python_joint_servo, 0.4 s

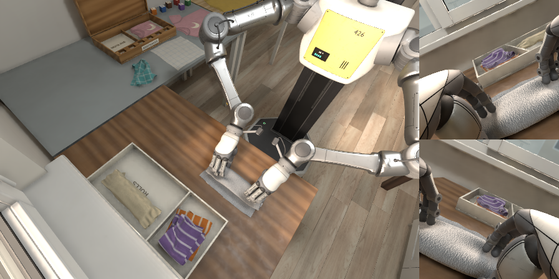R joints 77 44 -107 98 7 -47 126, 730 -73 25, 26 23 -94, 96 0 26, 39, tips 14 24 134, 25 79 135, 6 81 135, -11 79 131. L joints 61 41 -84 98 10 -55 103, 729 55 24, 25 -22 -94, -97 0 -26, 41, tips 14 -22 134, 25 -79 135, 6 -80 135, -11 -79 132. Torso joints 681. Base. Camera 1079 76 774, -46 -32 -83, -64 77 6
right.servo_j([1.342, 0.775, -1.875, 1.709, 0.124, -0.822, 2.206])
right.gripper.move(0.039)
right.move_thumb(0.014, 0.024, 0.134)
right.move_index(0.025, 0.079, 0.135)
right.move_middle(0.006, 0.081, 0.135)
right.move_ring(-0.011, 0.079, 0.131)
left.servo_j([1.062, 0.715, -1.458, 1.706, 0.180, -0.955, 1.799])
left.gripper.move(0.041)
left.move_thumb(0.014, -0.022, 0.134)
left.move_index(0.025, -0.079, 0.135)
left.move_middle(0.006, -0.080, 0.135)
left.move_ring(-0.011, -0.079, 0.132)
torso.move(0.681)
base.move(0.000, 0.000, 0.000)

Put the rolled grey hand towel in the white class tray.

right.servo_j([1.311, 0.771, -1.854, 1.689, 0.054, -0.832, 2.227])
right.gripper.move(0.010)
right.move_thumb(0.015, 0.043, 0.130)
right.move_index(0.024, 0.065, 0.133)
right.move_middle(0.006, 0.072, 0.133)
right.move_ring(-0.011, 0.071, 0.131)
left.servo_j([1.038, 0.707, -1.447, 1.686, 0.105, -0.944, 1.818])
left.gripper.move(0.018)
left.move_thumb(0.015, -0.041, 0.130)
left.move_index(0.024, -0.068, 0.133)
left.move_middle(0.006, -0.075, 0.134)
left.move_ring(-0.011, -0.073, 0.131)
